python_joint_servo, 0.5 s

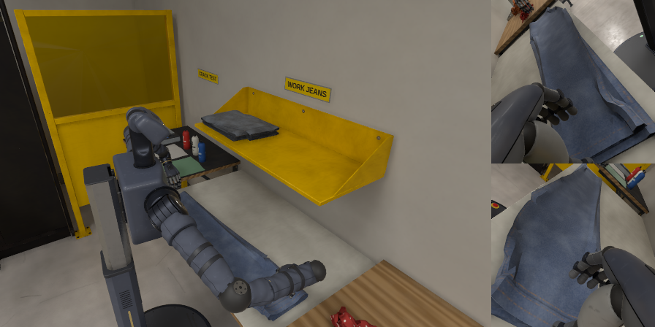R joints 34 63 -43 77 112 -84 -97, 446 -383 849, -2 9 -100, -12 99 9, 60, tips 15 9 125, 21 84 125, 4 84 125, -13 85 121, -27 87 109. L joints -11 94 -41 67 -21 74 41, 262 587 839, 1 -9 -100, -13 99 -9, 60, tips 15 -9 124, 21 -84 126, 4 -84 125, -13 -85 122, -27 -87 110. Torso joints 720. Base. Camera -91 -1075 1832, 41 79 -45, 89 -46 1
right.servo_j([0.595, 1.098, -0.748, 1.339, 1.952, -1.463, -1.701])
right.gripper.move(0.060)
right.move_thumb(0.015, 0.009, 0.125)
right.move_index(0.021, 0.084, 0.125)
right.move_middle(0.004, 0.084, 0.125)
right.move_ring(-0.013, 0.085, 0.121)
right.move_little(-0.027, 0.087, 0.109)
left.servo_j([-0.190, 1.649, -0.713, 1.167, -0.370, 1.294, 0.709])
left.gripper.move(0.060)
left.move_thumb(0.015, -0.009, 0.124)
left.move_index(0.021, -0.084, 0.126)
left.move_middle(0.004, -0.084, 0.125)
left.move_ring(-0.013, -0.085, 0.122)
left.move_little(-0.027, -0.087, 0.110)
torso.move(0.720)
base.move(0.000, 0.000, 0.000)

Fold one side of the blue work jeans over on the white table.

right.servo_j([0.599, 1.100, -0.747, 1.343, 1.954, -1.465, -1.696])
right.move_index(0.021, 0.084, 0.126)
right.move_middle(0.004, 0.085, 0.125)
left.servo_j([-0.194, 1.658, -0.715, 1.171, -0.361, 1.295, 0.708])
left.move_ring(-0.013, -0.086, 0.122)
torso.move(0.707)
base.move(0.000, 0.000, 0.001)
